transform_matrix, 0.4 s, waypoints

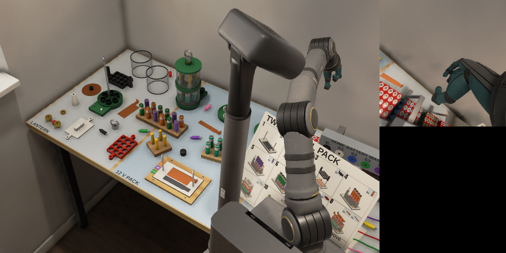R 548 252 1117, 2 -20 -98, 99 11 0, 18, tips 14 18 90, 14 61 91, 5 36 62. Base. Camera -589 -249 2029, 50 52 -69, 72 -69 0
matrix: -0.105 0.994 0.023 0.548 0.974 0.107 -0.199 0.252 -0.200 0.001 -0.980 1.117; gripper: 0.018; thumb: 0.014 0.018 0.090; index: 0.014 0.061 0.091; middle: 0.005 0.036 0.062
base: 0.000 0.000 0.000

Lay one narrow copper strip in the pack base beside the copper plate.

matrix: -0.096 0.995 0.021 0.587 0.976 0.098 -0.193 0.257 -0.194 0.002 -0.981 0.942; index: 0.014 0.060 0.092; middle: 0.005 0.037 0.062
